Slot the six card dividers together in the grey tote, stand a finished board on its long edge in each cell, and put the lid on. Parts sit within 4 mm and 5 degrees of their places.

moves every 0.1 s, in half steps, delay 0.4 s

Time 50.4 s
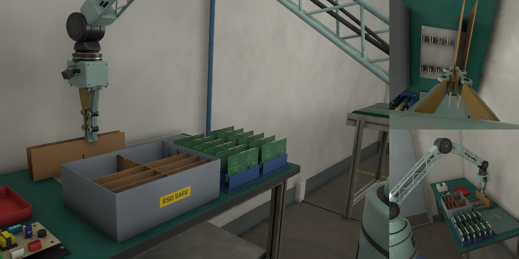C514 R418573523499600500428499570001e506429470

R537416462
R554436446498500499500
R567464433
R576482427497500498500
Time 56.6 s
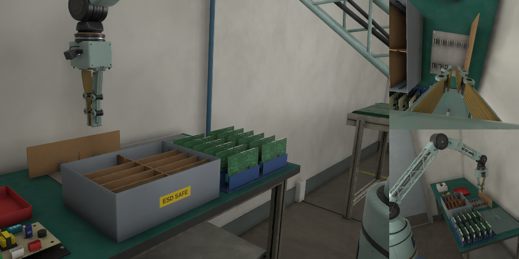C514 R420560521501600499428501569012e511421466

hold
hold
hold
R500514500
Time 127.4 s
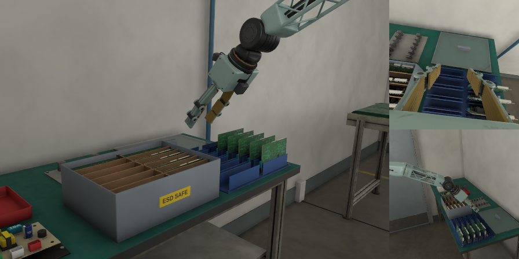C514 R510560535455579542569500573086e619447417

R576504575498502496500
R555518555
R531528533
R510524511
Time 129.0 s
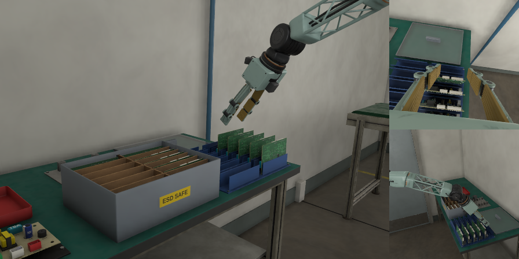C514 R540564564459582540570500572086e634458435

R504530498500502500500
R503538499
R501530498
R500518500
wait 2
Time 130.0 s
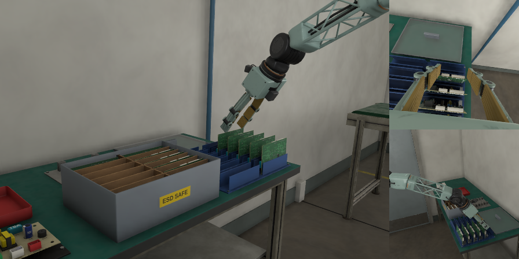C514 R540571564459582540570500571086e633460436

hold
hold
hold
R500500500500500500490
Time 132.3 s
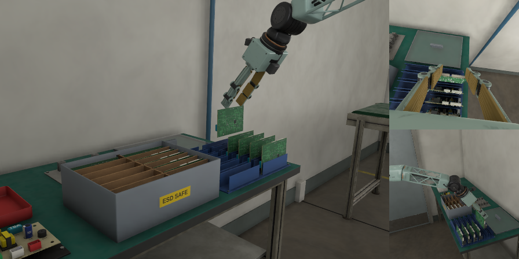C514 R538546561459582540570500571074e634449430

R425500416
R423498415499498502500
R426500415
R425500416
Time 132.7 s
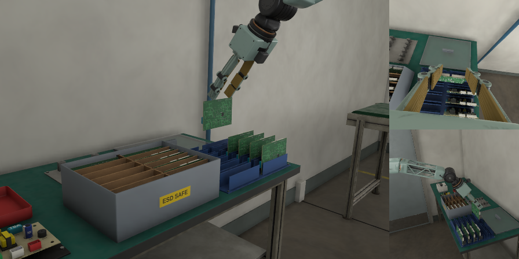C514 R524539545459581541570500571074e628441420

R426500415
R425498416
R425498416
R425500416499498502500
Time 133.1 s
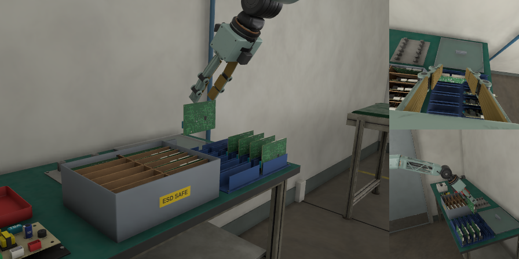C514 R508539528458581541570500571074e620436410

R426500415501498503500
R426500415
R424500413
R425500416
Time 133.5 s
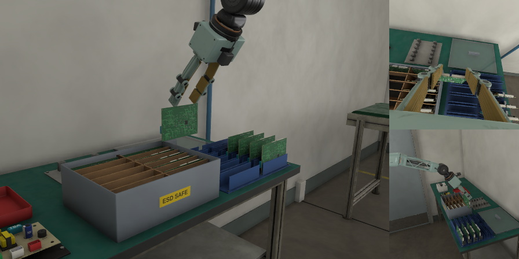C514 R493539510458581541570500571074e612435400

R425502416
R425498416501498503500
R426498415
R426500417
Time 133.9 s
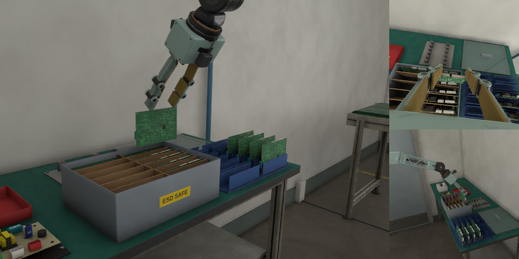C514 R478539492457581541570500572074e604435391

R430502422
R448514443
R469520467
R486516484501498503500
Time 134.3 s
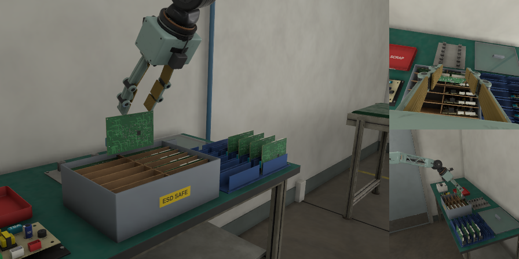C514 R462539475457580541569500572074e595438381

hold
hold
R502500501
hold
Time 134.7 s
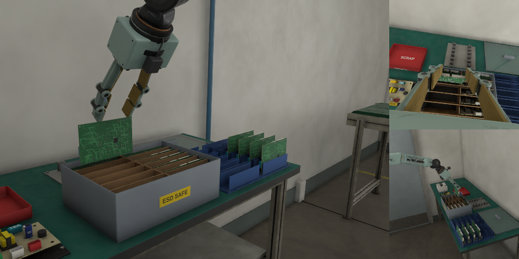C514 R451541463457580542570500572074e588442375

hold
R503512499500502500500
R504528498
R501550498
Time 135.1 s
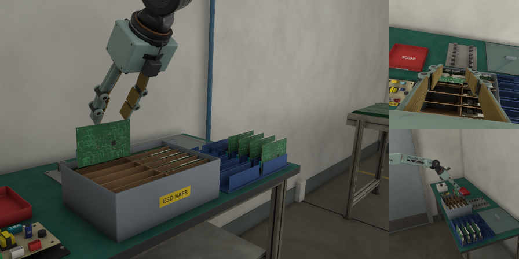C514 R451542462456580541569500572074e588442374

R500562500
R500574500502498501500
R498576499503496502500
R498570499503496502500
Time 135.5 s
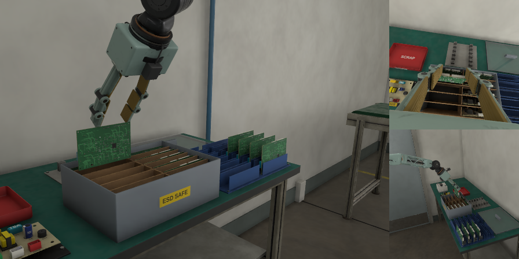C514 R451545462457580542569500572074e588443375

R498560499502496504500
R498542499501496503500
R500530500501496503500
R500522500
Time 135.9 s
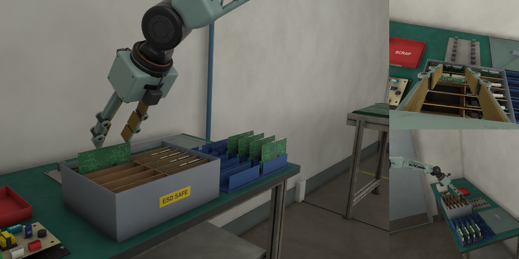C514 R451559462456579542569500573074e585448376

R502514501
hold
hold
R500502500
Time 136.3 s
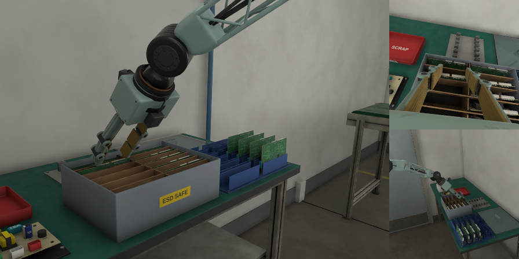C514 R450569462453578542567500574074e584451377

hold
hold
R500502500500500500510
R500502500500500500504
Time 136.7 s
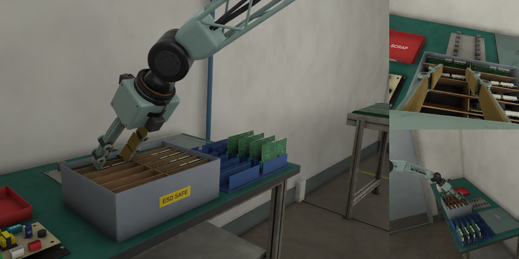C514 R451571462453578542566500575074e584452377

hold
hold
hold
hold
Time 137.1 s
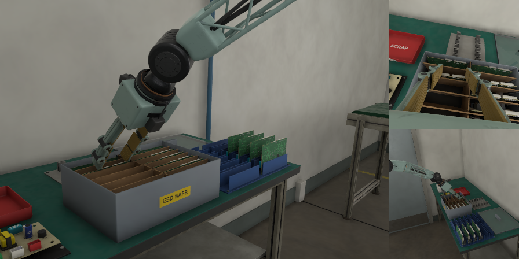C514 R451571462453577542566500575076e584452377

hold
R500496500
R500490500
R502470501
R507452507
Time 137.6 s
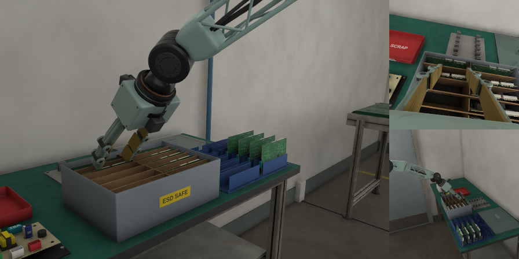C514 R451571462453577542566500575078e584452377

R532446532499502497500
R557458556498502496500
R576478575495500497500
R583494579495500497508
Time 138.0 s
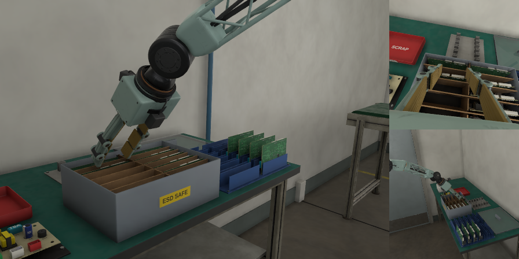C514 R451567462452577542566500575078e584451377

R585500583
R584500582498502496500
R585500583496502495500
R585500583496502495500
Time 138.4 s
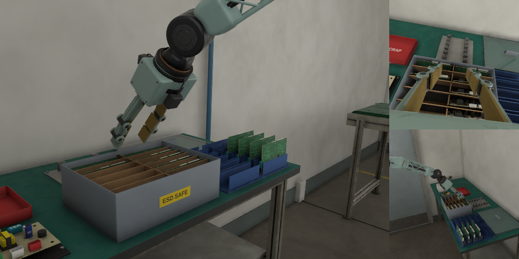C514 R463560474454579542567500574078e591444382

R585500583496502495500
R585500580
R585500583498502496500
R587500584496502495500
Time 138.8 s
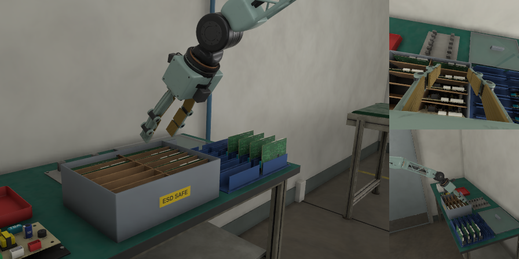C514 R480560491456581540567500574086e601440392

R585500583
R584500582498502496500
R585500580498502496500
R585500583496502495500
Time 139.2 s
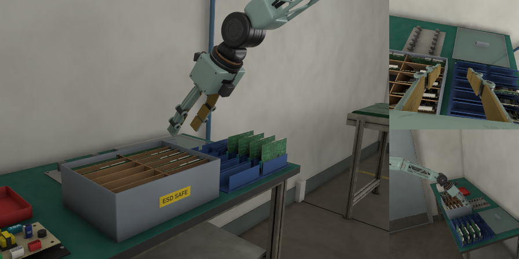C514 R498560508458582539568500573086e610439402

R585500583498502496500
R585500583498502496500
R584502582498502496500
R585502583498502496500
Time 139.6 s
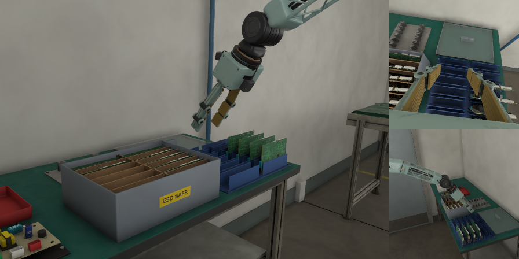C514 R515560525461584536569501573086e619440412

R585502580498502496500
R579502577498502496500
R557516556
R531528533
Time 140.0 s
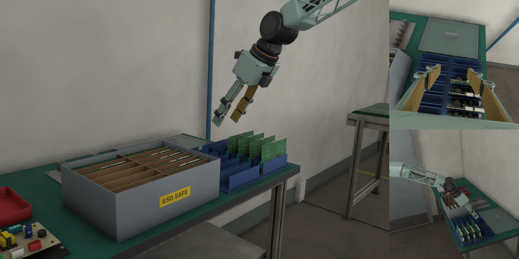C514 R533560542463586534569501572086e628444423

R512524512
hold
hold
hold
